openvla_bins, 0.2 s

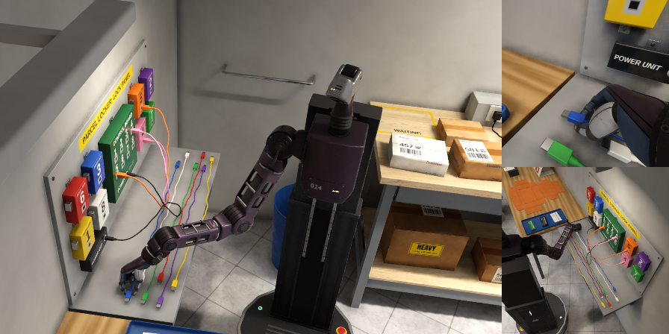R -376 386 1607, -11 99 10, -99 -12 3, 3, tips 14 27 104, 14 51 104, 5 36 56, -8 33 50, -18 33 45. Base. Camera 2152, 8 -80 -59

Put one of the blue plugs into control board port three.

129 120 122 128 128 128 0 128 129 127 128 127 128 128 128 127 128 128 127 128 129 127 128 128 128
